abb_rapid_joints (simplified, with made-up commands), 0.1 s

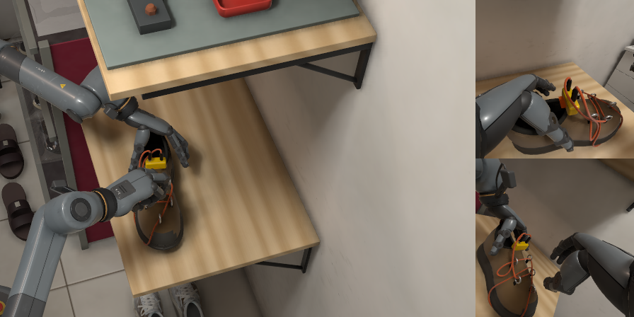R joints 13 54 -37 133 4 -54 54, 547 -122 179, 43 13 -89, 85 27 45, 40, tips 17 18 123, 26 75 125, 6 75 125, -13 40 67. L joints 38 42 -51 102 46 -46 65, 609 11 89, -11 -57 -81, -99 12 5, 96, tips 17 13 122, 29 -106 123, 6 -107 125, -18 -107 121. Torso joints 653. Camera 323 -1005 1558, 25 53 -81, 93 -36 5
T_ROB_R: MoveAbsJ [13.2,53.7,-36.7,132.7,3.6,-54.2,53.7], v10, fine, tool0;
T_ROB_R: g_MoveTo 40.2;
T_ROB_R: Set_thumb [16.9,18.3,123.5];
T_ROB_R: Set_index [26.1,74.9,124.8];
T_ROB_R: Set_middle [5.6,75.1,125.1];
T_ROB_R: Set_ring [-13.1,40.2,66.6];
T_ROB_L: MoveAbsJ [37.8,42.5,-50.7,102.4,46.4,-45.6,65.3], v10, fine, tool0;
T_ROB_L: g_MoveTo 96.0;
T_ROB_L: Set_thumb [17.1,13.1,121.8];
T_ROB_L: Set_index [29.1,-106.4,123.3];
T_ROB_L: Set_middle [5.6,-107.1,124.7];
T_ROB_L: Set_ring [-18.0,-107.4,121.4];
Set_torso [653.5];

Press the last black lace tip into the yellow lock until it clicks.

T_ROB_R: g_MoveTo 40.3;
T_ROB_R: Set_thumb [17.0,18.2,123.5];
T_ROB_R: Set_index [26.2,75.2,124.8];
T_ROB_R: Set_middle [5.6,75.1,125.0];
T_ROB_R: Set_ring [-13.3,40.1,67.2];
T_ROB_L: MoveAbsJ [38.7,46.0,-48.5,104.8,50.8,-47.3,63.8], v200, fine, tool0;
T_ROB_L: Set_thumb [16.4,13.3,122.5];
T_ROB_L: Set_index [29.4,-105.7,123.9];
T_ROB_L: Set_middle [5.6,-106.7,124.5];
T_ROB_L: Set_ring [-18.4,-107.3,121.5];
